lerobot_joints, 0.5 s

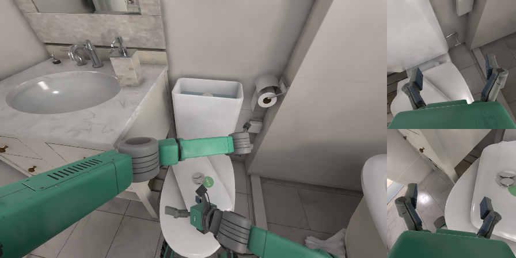R joints 22 23 103 117 6 45 62, 305 85 641, 37 74 -56, 55 -66 -51, 116. L joints 58 -10 95 53 19 58 68, 630 -121 640, 66 -14 -74, -20 -98 0, 116. Torso joints 213. Base. Camera 123 11 1219, 69 12 -71, 17 -99 0
{"right_j1.pos": 21.7, "right_j2.pos": 23.1, "right_j3.pos": 103.0, "right_j4.pos": 116.7, "right_j5.pos": 6.5, "right_j6.pos": 45.4, "right_j7.pos": 61.8, "right_grip.pos": 100, "left_j1.pos": 58.1, "left_j2.pos": -10.1, "left_j3.pos": 94.9, "left_j4.pos": 53.0, "left_j5.pos": 18.9, "left_j6.pos": 57.8, "left_j7.pos": 68.4, "left_grip.pos": 100, "t1.pos": 213.4, "forward.pos": 0.0, "left.pos": 0.0, "turn_left.pos": 0.0}

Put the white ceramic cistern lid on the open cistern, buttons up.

{"right_j1.pos": 14.0, "right_j2.pos": 9.1, "right_j3.pos": 103.9, "right_j4.pos": 102.7, "right_j5.pos": -4.8, "right_j6.pos": 56.4, "right_j7.pos": 68.2, "right_grip.pos": 100, "left_j1.pos": 48.9, "left_j2.pos": -6.5, "left_j3.pos": 101.0, "left_j4.pos": 51.3, "left_j5.pos": 17.6, "left_j6.pos": 44.2, "left_j7.pos": 77.9, "left_grip.pos": 100, "t1.pos": 213.4, "forward.pos": 0.0, "left.pos": -0.2, "turn_left.pos": 0.0}
